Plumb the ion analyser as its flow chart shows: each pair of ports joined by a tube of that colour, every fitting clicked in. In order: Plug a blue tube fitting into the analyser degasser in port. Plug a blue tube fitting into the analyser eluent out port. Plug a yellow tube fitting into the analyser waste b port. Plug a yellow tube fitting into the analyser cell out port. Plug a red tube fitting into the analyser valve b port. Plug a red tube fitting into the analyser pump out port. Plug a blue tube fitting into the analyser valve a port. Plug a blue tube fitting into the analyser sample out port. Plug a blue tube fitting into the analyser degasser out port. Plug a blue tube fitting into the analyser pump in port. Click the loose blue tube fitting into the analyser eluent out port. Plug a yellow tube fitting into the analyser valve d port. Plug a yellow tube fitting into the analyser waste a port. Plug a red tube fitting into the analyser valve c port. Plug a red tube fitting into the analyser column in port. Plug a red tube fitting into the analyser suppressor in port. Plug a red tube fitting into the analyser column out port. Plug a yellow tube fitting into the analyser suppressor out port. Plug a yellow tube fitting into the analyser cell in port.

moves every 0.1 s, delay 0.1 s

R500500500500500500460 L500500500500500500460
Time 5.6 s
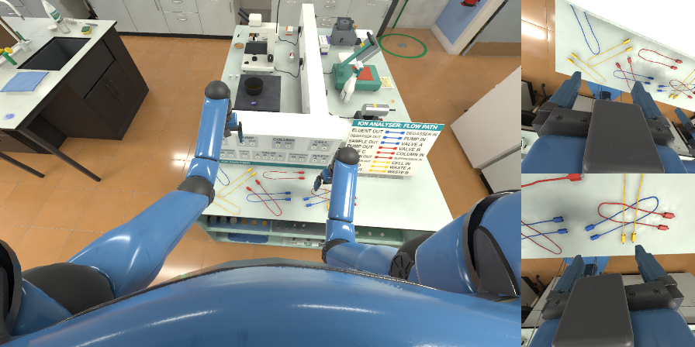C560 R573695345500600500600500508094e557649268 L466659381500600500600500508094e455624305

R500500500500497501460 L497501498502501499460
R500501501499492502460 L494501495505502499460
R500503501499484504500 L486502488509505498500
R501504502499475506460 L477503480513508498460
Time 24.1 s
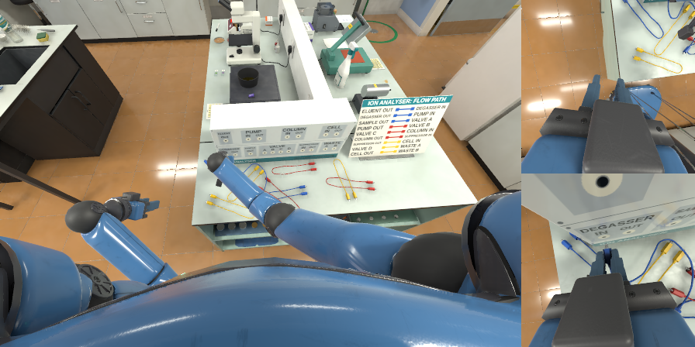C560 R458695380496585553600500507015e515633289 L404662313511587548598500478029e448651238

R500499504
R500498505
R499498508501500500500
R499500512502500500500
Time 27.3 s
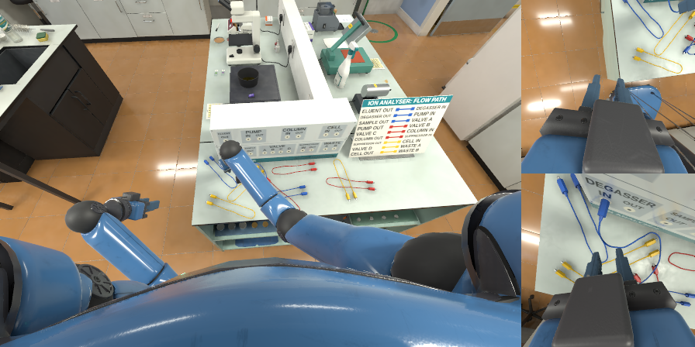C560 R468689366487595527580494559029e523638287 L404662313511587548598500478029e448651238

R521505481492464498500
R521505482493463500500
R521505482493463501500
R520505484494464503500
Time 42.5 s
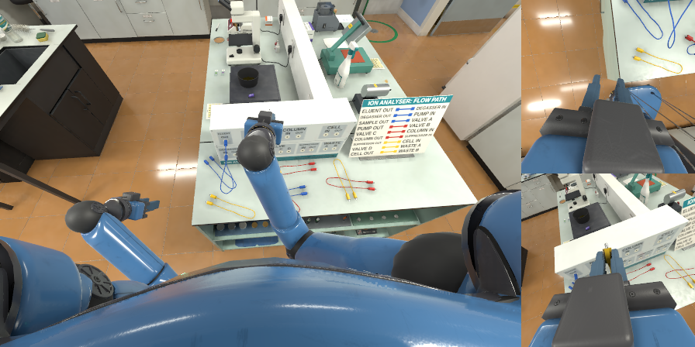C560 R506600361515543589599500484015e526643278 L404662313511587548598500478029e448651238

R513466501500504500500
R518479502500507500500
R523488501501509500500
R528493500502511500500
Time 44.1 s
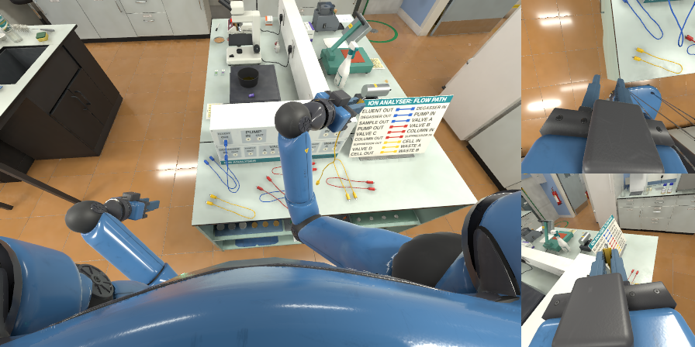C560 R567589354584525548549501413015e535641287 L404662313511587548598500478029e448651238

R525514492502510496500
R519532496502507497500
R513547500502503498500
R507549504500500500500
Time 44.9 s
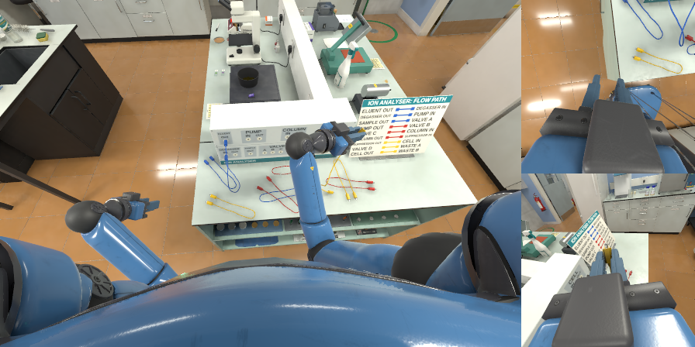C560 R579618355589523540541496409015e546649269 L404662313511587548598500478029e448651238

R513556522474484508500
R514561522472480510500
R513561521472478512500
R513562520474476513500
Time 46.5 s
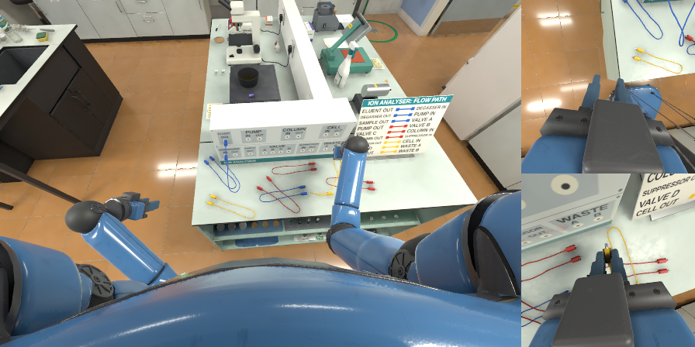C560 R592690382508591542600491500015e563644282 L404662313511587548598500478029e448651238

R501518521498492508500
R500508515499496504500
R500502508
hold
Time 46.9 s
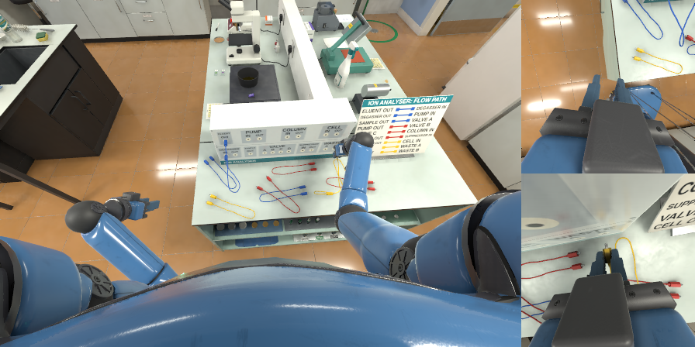C560 R593695389497592539600499508015e567640290 L404662313511587548598500478029e448651238

hold
R499500505499500501500
R499499510497500501500
R499499513
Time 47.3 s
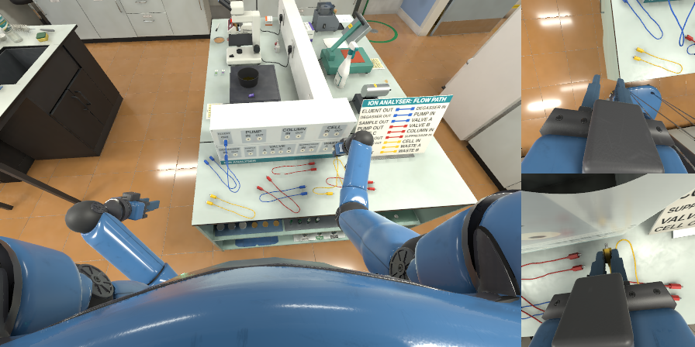C560 R592695391497592538600500508015e568639293 L404662313511587548598500478029e448651238

R498500513501500500500
R499500514505500500500
R499500516507500501500
R499499515503500500500
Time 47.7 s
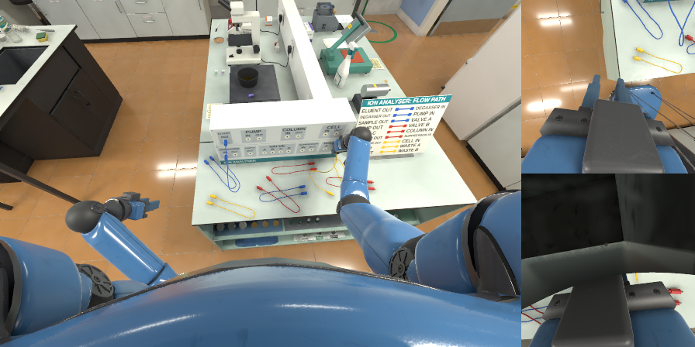C560 R592695396496592539600501508015e569636298 L404662314511587549598500478029e448651239

R500499511499500499500
R500499504499500500500
R500499498499500500500
R500499497
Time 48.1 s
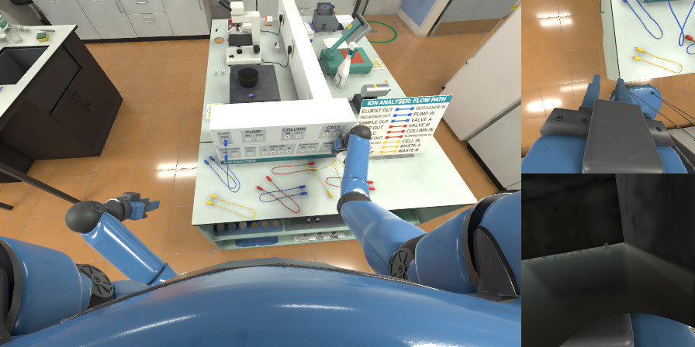C560 R592695396497593537600501508015e569635299 L404662313511587548598500478029e448651238

hold
hold
hold
hold
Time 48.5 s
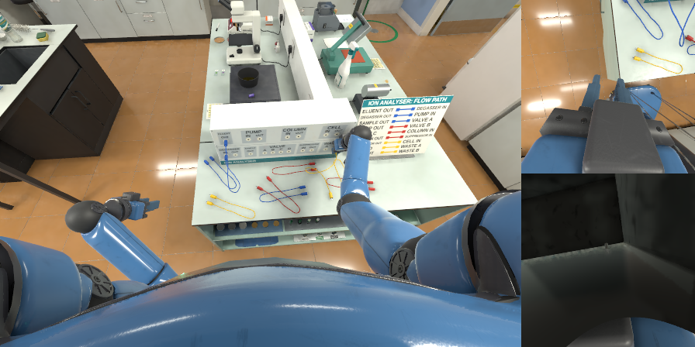C560 R592695395497593537600500508015e569636298 L404662313511587548598500478029e448651238

R499499498500500500514
hold
hold
hold
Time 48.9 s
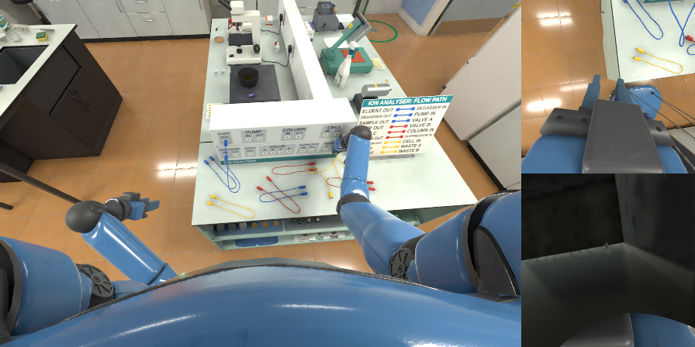C560 R592695395497593537600500508015e568636297 L404662313511587548598500478029e448651237

hold
hold
R501496495
R502489487
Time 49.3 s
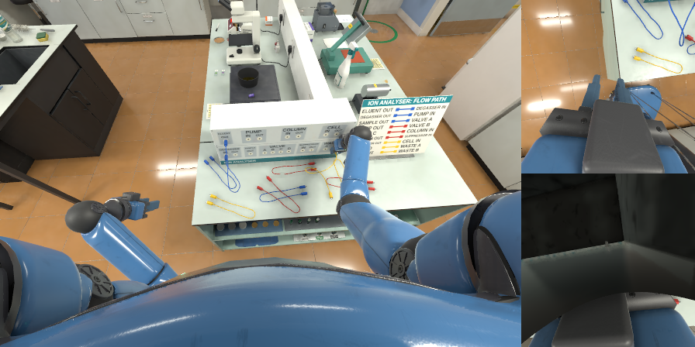C560 R592694394497593537600500508029e568636297 L404662313511587548598500478029e448651238

R501487480498505502500
R499489477495515506500
R498493476493524508500
R497497477492530509500
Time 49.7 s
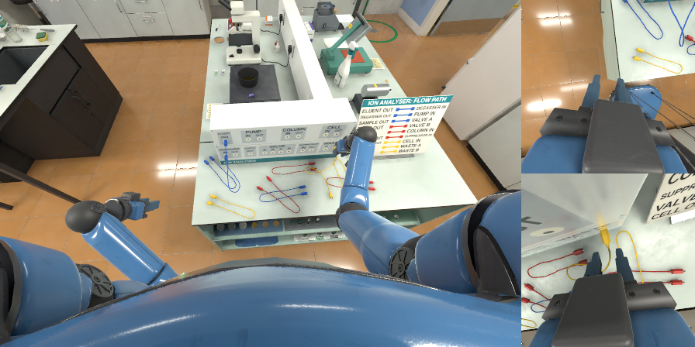C560 R592690386497594533600506492029e568639292 L404662313511587548598500478029e448651238

R497500478491533509500
R497501481490534508500
R497502482490534507500
R496502482491534506500
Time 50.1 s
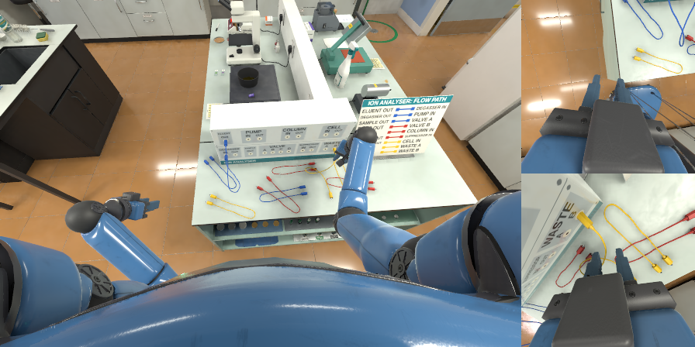C560 R591690377499598521582513444029e566641289 L404662313511587548598500478029e448651238

R496503482492534505500
R496503483492534504500
R497503484491534503500
R497504484491534502500
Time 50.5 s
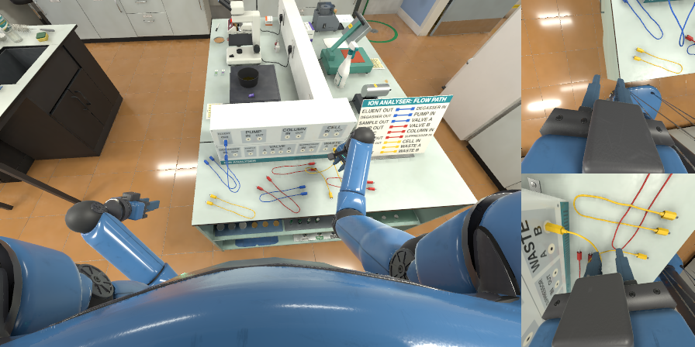C560 R589691369500600509541508409029e565642288 L404662313511587548598500478029e448651238

R497504484492535501500
R496504484492535499500
R496504485492535498500
R496505485492534497500
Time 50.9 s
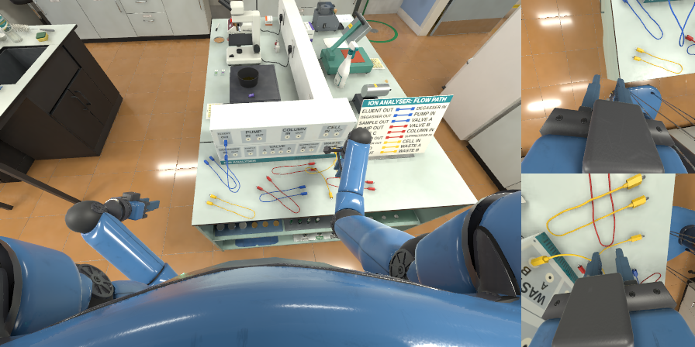C560 R587693361501600495483495402029e564642288 L404662313511587548598500478029e448651238

R497505485492534496500
R497506485492535495500
R497506485492535494500
R496507486492534493500
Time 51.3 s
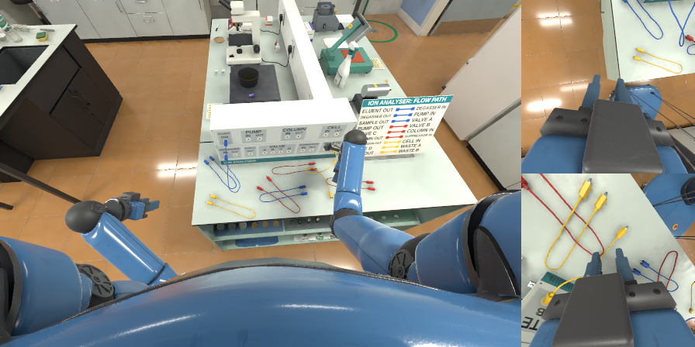C560 R586696354502598482435487425029e563642288 L404662313511587548598500478029e448651238

R496508486492533492500
R496509485492533491500
R496511486493531490500
R497512488494528490500
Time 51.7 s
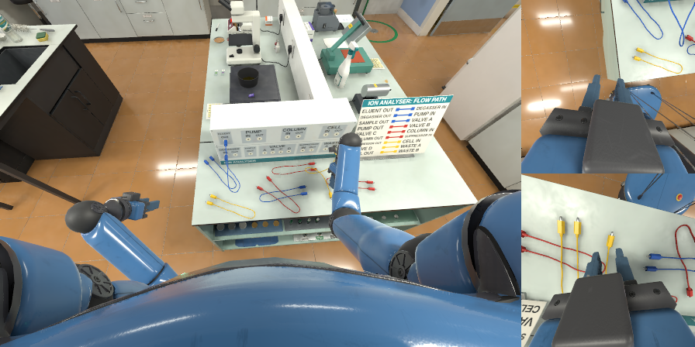C560 R584699349502595470408491462029e563642289 L404662313511587548598500478029e448651238

R498512490495522492500
R498510494496514495500
R499507497498507497500
hold
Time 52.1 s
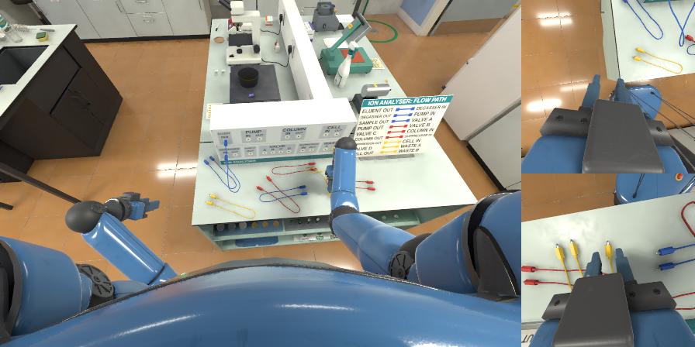C560 R584704345503593463400499490029e563641290 L404662313511587548598500478029e448651238

hold
hold
hold
R500511498
R500521498
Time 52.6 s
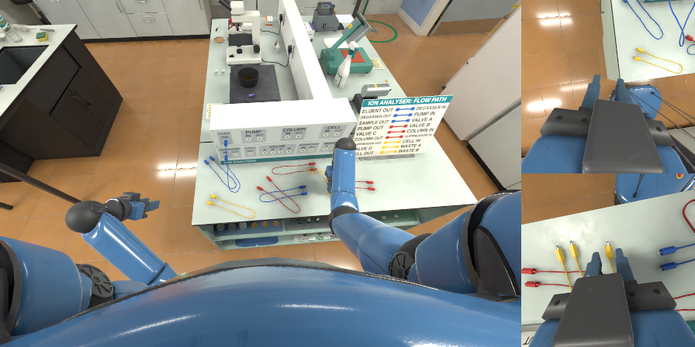C560 R584705345503593463400500491029e563641290 L404662313511587548598500478029e448651238

R500521499
R500516500
R500510500
R500505500
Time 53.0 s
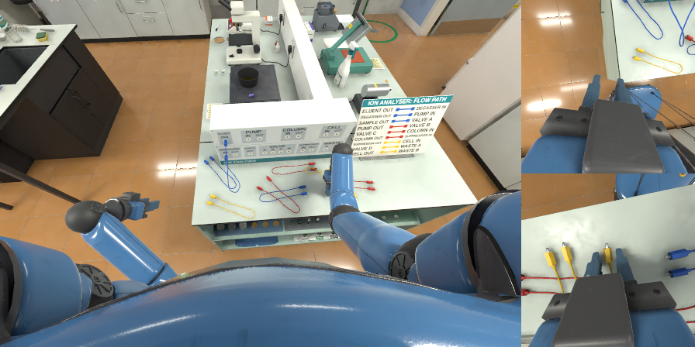C560 R583714344503593462400500491029e563640291 L404662313511587548598500478029e448651238

hold
hold
R500500500500500500472
hold
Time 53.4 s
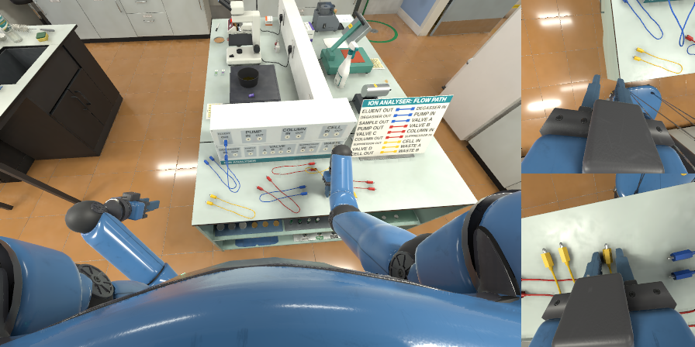C560 R584715344503593463400500491029e563640291 L404662313511587548598500478029e448651238

hold
hold
R500499500
hold
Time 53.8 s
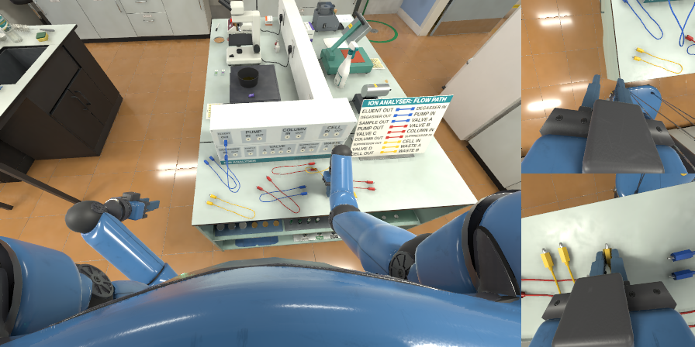C560 R584715344503593463400500491015e563640291 L404662313511587548598500478029e448651238

R500497500
R500484500
R500473500
R500480499
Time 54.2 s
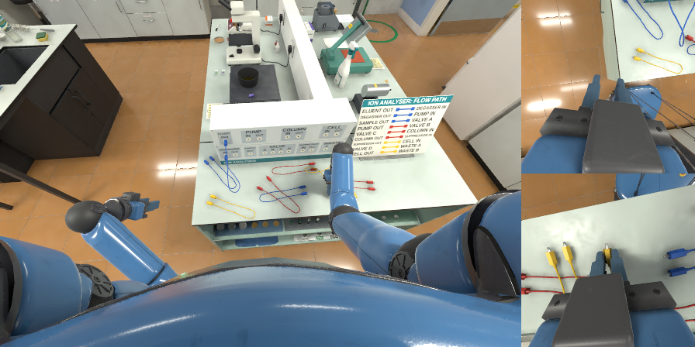C560 R584710345503593463400500491015e563641290 L404662313511587548598500478029e448651238

hold
hold
hold
hold
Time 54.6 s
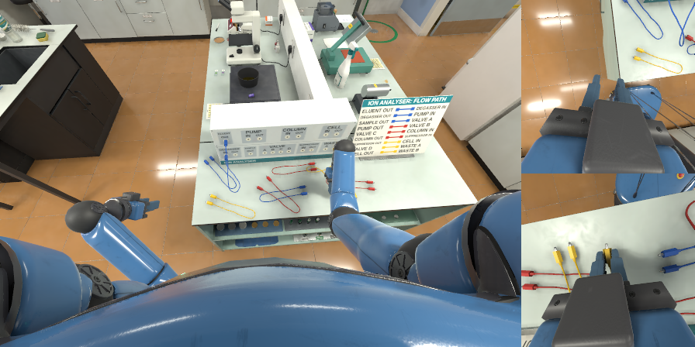C560 R584707344503593463400500491015e563641289 L404662313511587548598500478029e448651238

R500499500
R500498501501498501500
R500497503502493503500
R501494506503485506500
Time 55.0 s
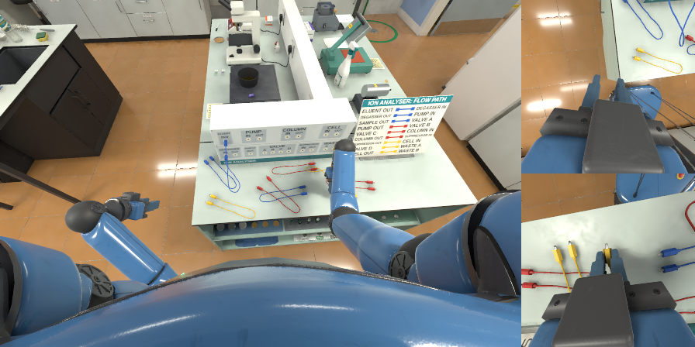C560 R584706345503593464401499488015e563641289 L404662313511587548598500478029e448651238

R502489510506476509500
R502487512508470510500
R502486513508467510500
R501485514508465510500
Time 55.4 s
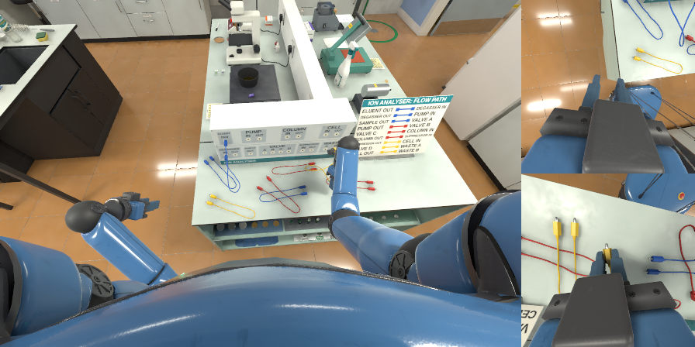C560 R584702349503596474413489451015e562642288 L404662313511587548598500478029e448651238

R501485514508465508500
R502486514508465507500
R502485514508464506500
R501484514508464505500
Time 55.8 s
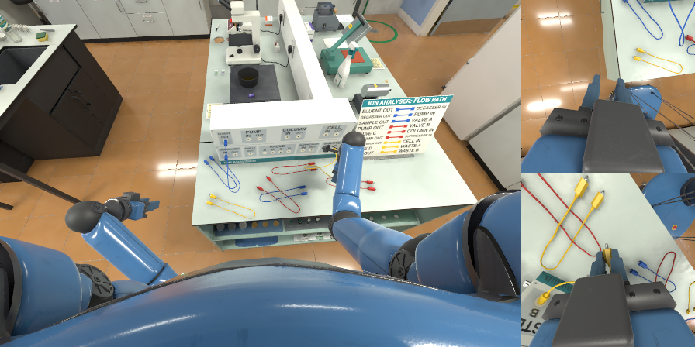C560 R585694356501599489459490409015e563643286 L404662313511587548598500478029e448651238

R501485514509464503500
R502485515509464502500
R502484515508463501500
R501483515509464500500
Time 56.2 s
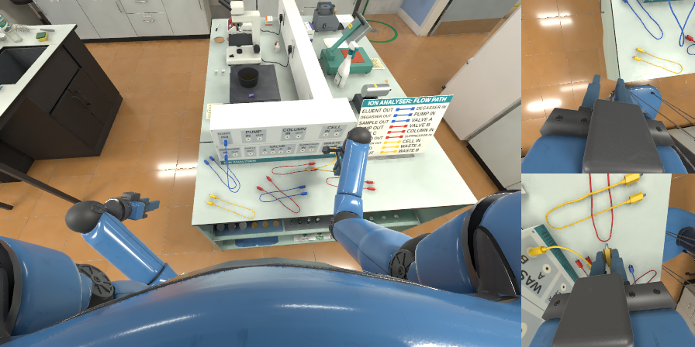C560 R586687363500600502514502401015e563643286 L404662313511587548598500478029e448651238

R501484515509464499500
R502484515509464497500
R502484516509464496500
R501484517509464494500
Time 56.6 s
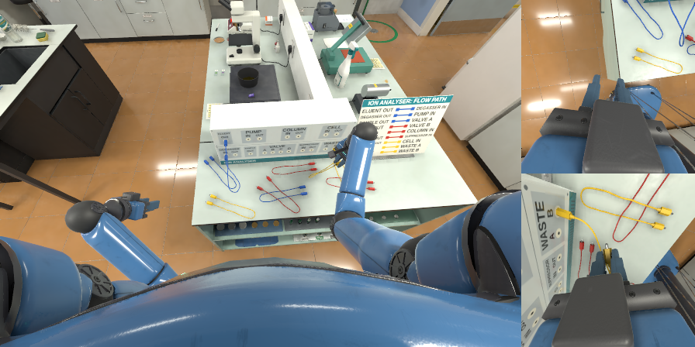C560 R586681369499599514558512420015e564643286 L404662313511587548598500478029e448651238

R501483518509464493500
R500483519509465492500
R501483521509465491500
R501483522509467491500
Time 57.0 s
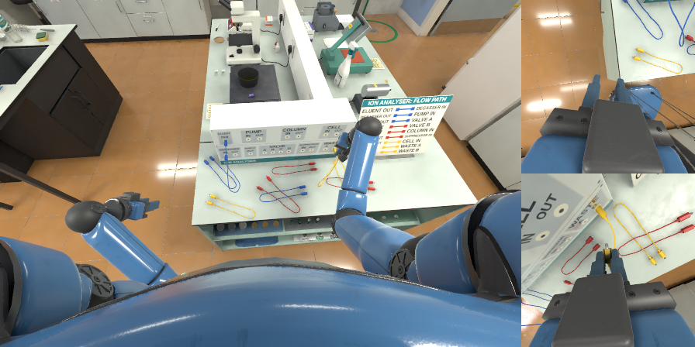C560 R587674377499596527592511464015e565642288 L404662313511587548598500478029e448651238

R501485524508471492500
R500489522507478493500
R499492518505486495500
R499496512502493497500
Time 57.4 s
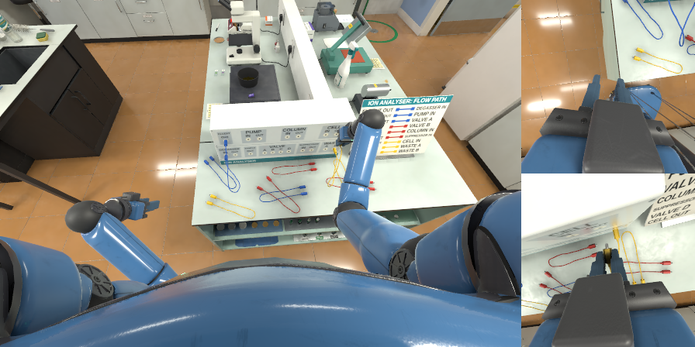C560 R587668388497593537600501505015e566639293 L404662313511587548598500478029e448651238

R500498505501497498500
hold
hold
hold
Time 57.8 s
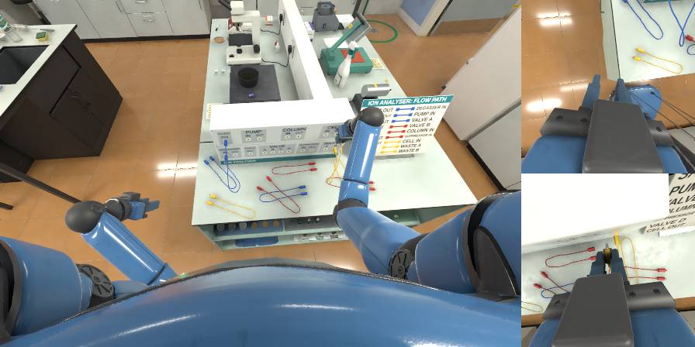C560 R587667389498592538600500508015e566638294 L404662313511587548598500478029e448651238

R499500505499500501500
R498500510
R498500512501500500500
R499500512
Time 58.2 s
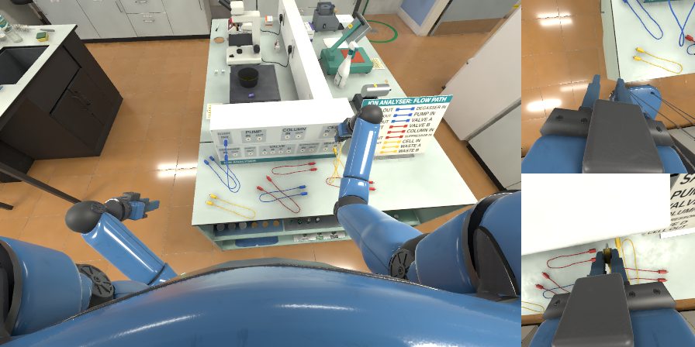C560 R586667392497593538600500508015e566637296 L404662313511587548598500478029e448651238

R499499513499500500500
R500498516498500500500
R500500515504500500500
R500501513511500500500
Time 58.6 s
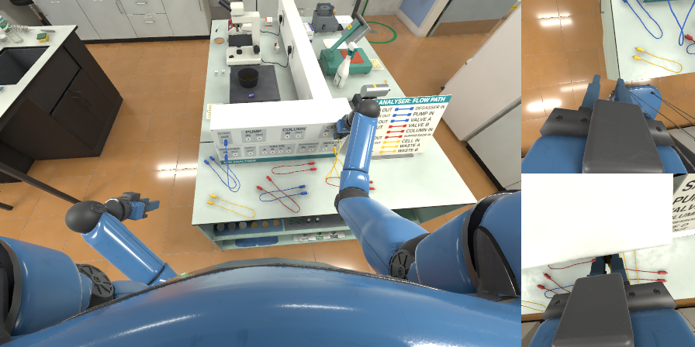C560 R586668397496594534600501508015e567634303 L404662314511587549598500478029e448651239

R500500510508501500500
R500499508501501500500
R500499503499500500500
R501499497499500500500
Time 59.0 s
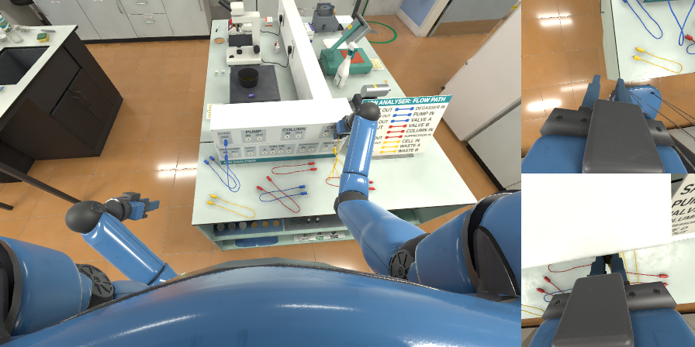C560 R586668396496592538600501508015e567635300 L404662314511587549598500478029e448651239

R500499496
hold
hold
hold
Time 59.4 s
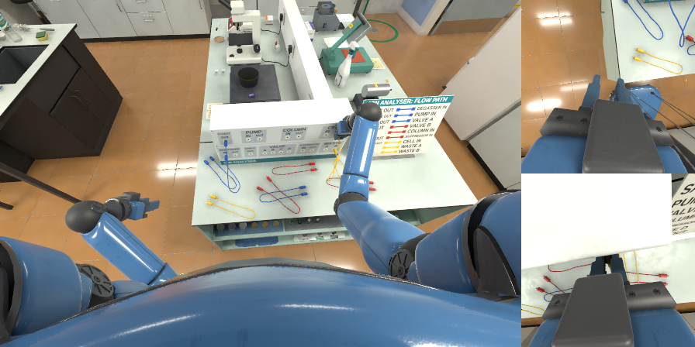C560 R586668394497592538600501507015e567636298 L404662313511587548598500478029e448651237

hold
R499499502500500500500
R499499507501500500500
R500499507
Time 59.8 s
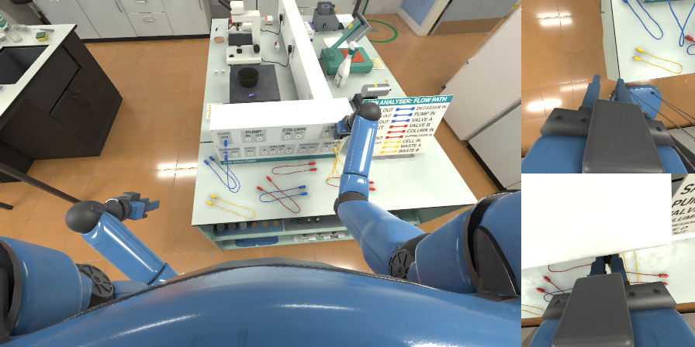C560 R586668395497592538600501508015e567635299 L404662313511587548598500478029e448651238

hold
R500499503501500500500
R500499499500500500514
R500499499
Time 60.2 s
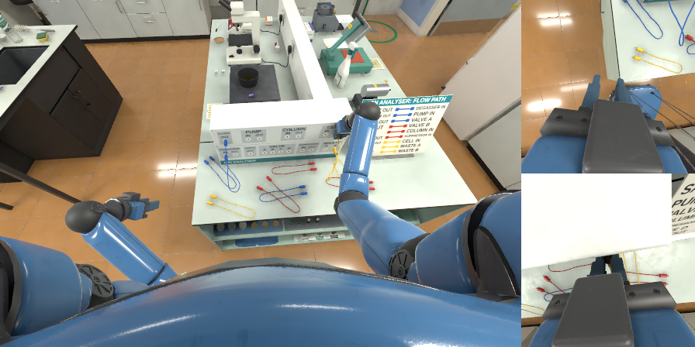C560 R586668396496593538600501508015e567635300 L404662313511587548598500478029e448651238

R500499499
hold
hold
hold
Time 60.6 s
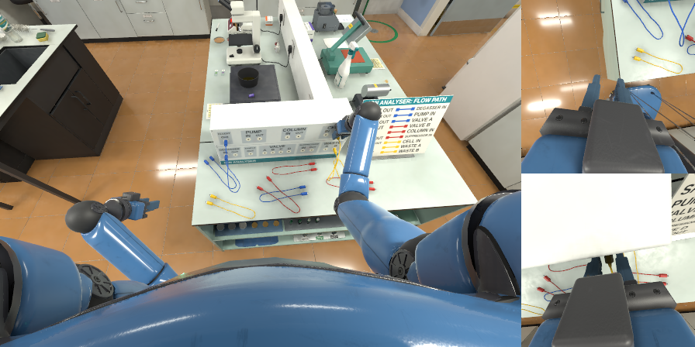C560 R586668395496593538600501508029e567635299 L404662313511587548598500478029e448651238

R500498499
R501490494
R499481488500499500500
R486481481500495500500
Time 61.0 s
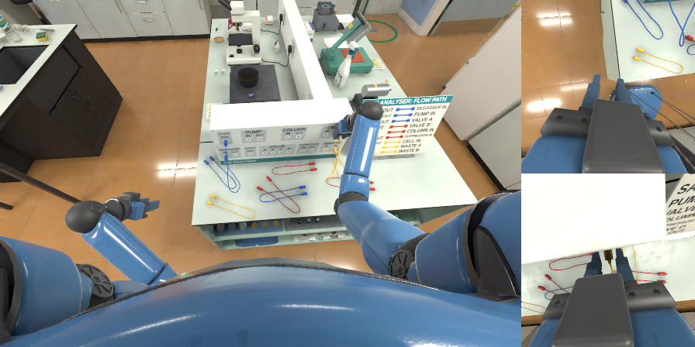C560 R586665393496593538600501508029e567635298 L404662313511587548598500478029e448651237

R470487476500491500500
R455499474500486501500
R446511475500483502500
R443519476501482502500
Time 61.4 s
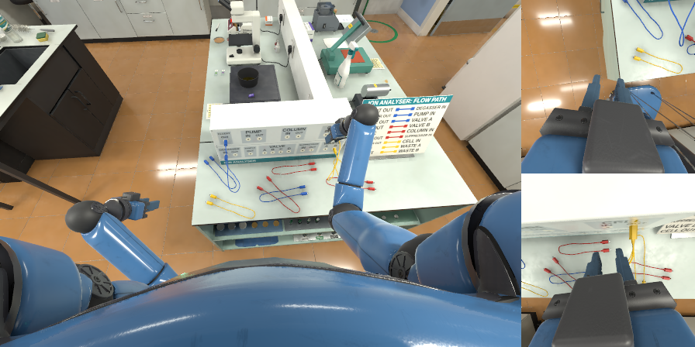C560 R571661383490592537597501524029e563640292 L404662313511587548598500478029e448651238

R443522477501481502500
R444524477502481502500
R445525477502482502500
R446525477502482502500
